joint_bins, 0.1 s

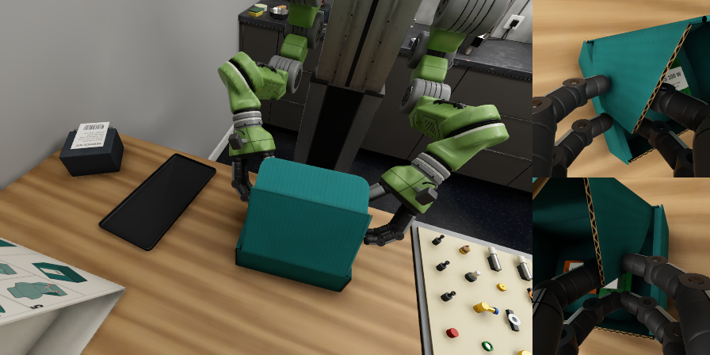R joints 6 -34 78 73 58 -100 116, 556 -133 1006, 55 40 -73, 18 -91 -37, 0, tips 20 -5 147, 18 8 146, -18 4 146, -18 -6 146. L joints -1 -35 88 61 56 -99 114, 556 84 1008, 48 -44 -76, -29 -90 34, 18, tips 18 17 146, 18 -17 147, -18 -15 146, -18 15 146. Torso joints 731. Base. Camera 879 -54 1427, -67 -15 -73, -30 95 9

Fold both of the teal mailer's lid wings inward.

128 128 128 128 128 128 128 0 128 128 128 128 128 128 128 128 128 128 128 128 128 128 128 128 128 128 128 35 128 128 128 128 129 128 128 128 128 128 128 128 128 128 128 128
